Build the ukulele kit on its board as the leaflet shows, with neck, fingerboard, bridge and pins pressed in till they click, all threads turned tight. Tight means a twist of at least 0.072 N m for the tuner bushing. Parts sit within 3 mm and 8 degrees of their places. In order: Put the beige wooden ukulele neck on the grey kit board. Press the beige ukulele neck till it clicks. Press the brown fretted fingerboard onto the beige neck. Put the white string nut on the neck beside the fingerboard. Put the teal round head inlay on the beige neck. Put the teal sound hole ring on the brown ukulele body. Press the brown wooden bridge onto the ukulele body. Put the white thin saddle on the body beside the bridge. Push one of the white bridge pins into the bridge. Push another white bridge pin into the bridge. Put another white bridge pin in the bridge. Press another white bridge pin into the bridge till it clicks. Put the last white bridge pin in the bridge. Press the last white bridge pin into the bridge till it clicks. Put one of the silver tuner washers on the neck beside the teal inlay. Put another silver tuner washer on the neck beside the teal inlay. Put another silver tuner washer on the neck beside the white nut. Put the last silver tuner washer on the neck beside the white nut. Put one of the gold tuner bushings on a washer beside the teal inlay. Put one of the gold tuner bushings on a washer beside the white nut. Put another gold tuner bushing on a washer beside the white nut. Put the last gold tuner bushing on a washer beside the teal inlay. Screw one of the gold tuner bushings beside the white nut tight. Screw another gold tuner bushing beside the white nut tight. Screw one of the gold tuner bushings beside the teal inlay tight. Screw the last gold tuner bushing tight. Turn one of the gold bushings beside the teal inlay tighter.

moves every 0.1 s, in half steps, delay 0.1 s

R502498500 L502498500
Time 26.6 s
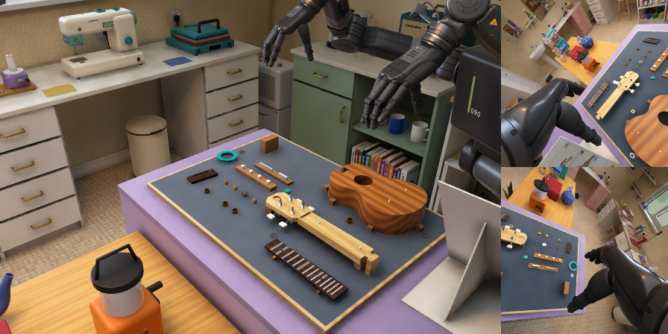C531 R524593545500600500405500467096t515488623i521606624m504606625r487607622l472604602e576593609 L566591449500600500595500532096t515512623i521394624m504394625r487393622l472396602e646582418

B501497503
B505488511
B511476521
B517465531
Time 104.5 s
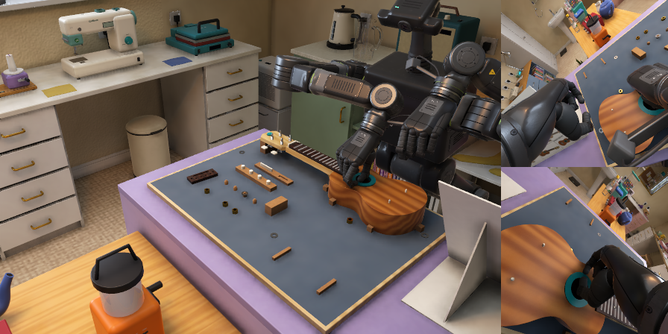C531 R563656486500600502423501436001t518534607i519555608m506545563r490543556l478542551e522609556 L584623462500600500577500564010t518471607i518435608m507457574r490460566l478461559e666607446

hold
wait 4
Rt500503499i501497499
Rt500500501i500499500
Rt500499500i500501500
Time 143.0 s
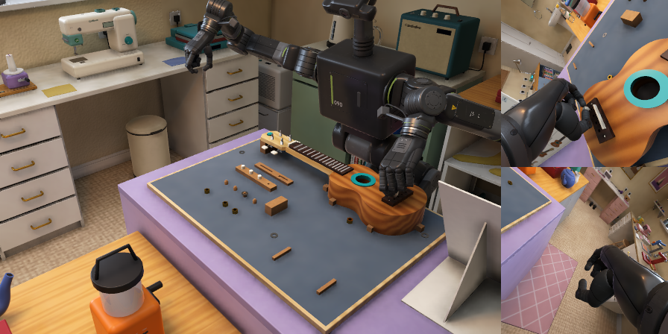C531 R454628621500600500423500436010t518529607i518565607m506544574r490540566l478539559e486622700 L581650465515597482577500564001t518466606i519444608m507455565r490458558l479459553e665628493

L500508496
L500506496
L500506496
L500506494
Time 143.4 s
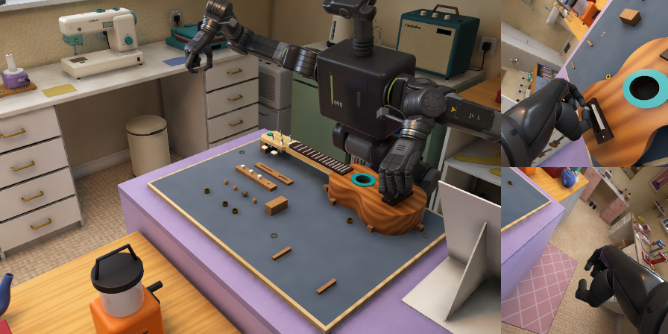C531 R454628621500600500423500436010t518529607i518565607m506544574r490540566l478539559e486622700 L581651465516597483577499564001t518466606i519444608m507455565r490458558l479459553e665628493

L500506494
L498506496
L498508498
hold
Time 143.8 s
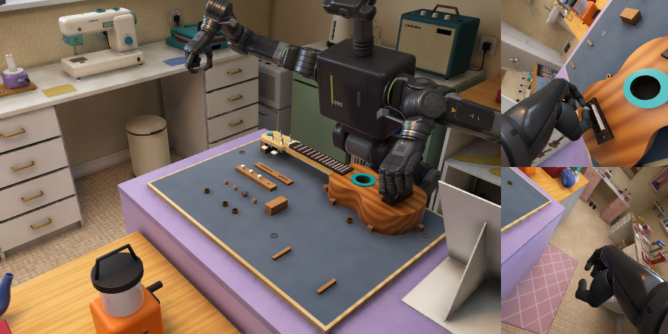C531 R454628621500600500423500436010t518529607i518565607m506544574r490540566l478539559e486622700 L581651465516597483577499564001t518466606i519444608m507455565r490458558l479459553e665628493

hold
L500506496t500497499i501506497m500500499l500499499
Lt500496499r500499499
Lt500495498i501507496m500500498
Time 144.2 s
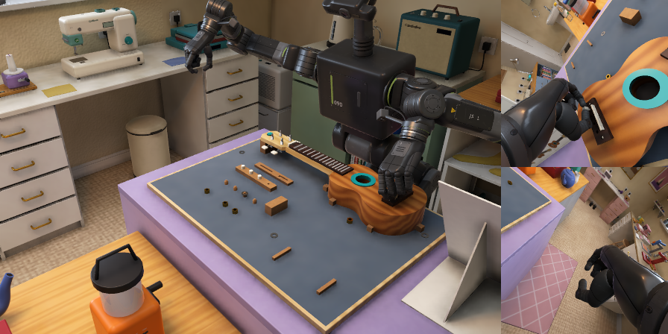C531 R454628621500600500423500436010t518529607i518565607m506544574r490540566l478539559e486622700 L581651465515597483577499564001t517466606i519445608m507455564r490458557l478458552e665628493

Li502508496r500499499l500500499
Lt501492496i502510494
L500510496t502487494i503514491
L500512498t502486493i503515490
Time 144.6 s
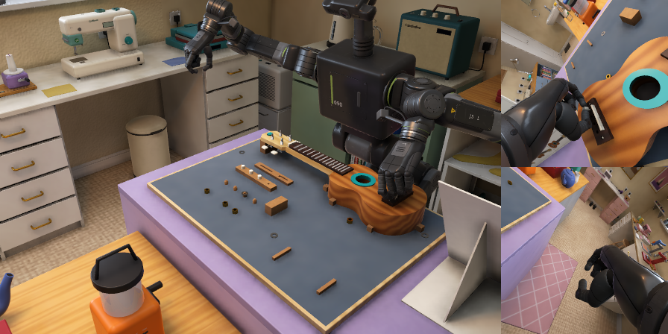C531 R454628621500600500423500436010t518529607i518565607m506544574r490540566l478539559e486622700 L581651465515597483577499564001t517466606i519445608m507455563r490457556l478458551e665628493

L500516498t502485493
L500518498i503516490
L500522496r500500499
L500522496
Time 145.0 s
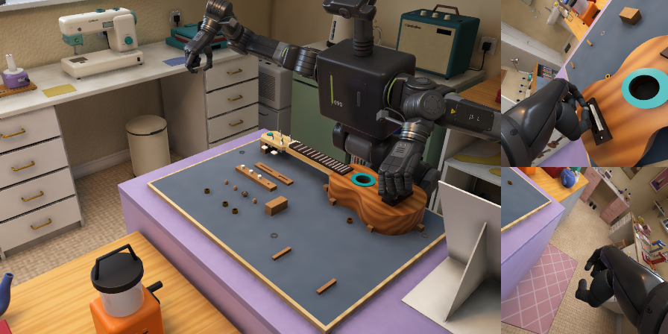C531 R454628622500600500423500436010t518529607i518565607m506544574r490540566l478539559e486622700 L581653465515597483577499564001t517466606i519445608m507455563r490457556l478459551e665628493

L500522498
L500522498
L500526498
L500528496
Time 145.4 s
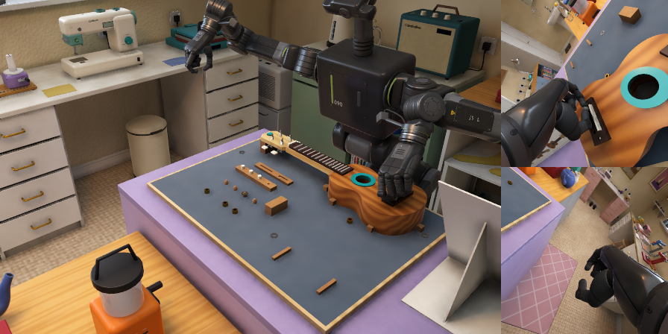C531 R454628622500600500423500436010t518529607i518565607m506544574r490540566l478539559e486622699 L581653465515597482577500564001t517466606i519445608m507455563r490457556l478459551e666628493

L498504496500500500500t503484492
R498502494 L500502496502500498500
L500504496
hold
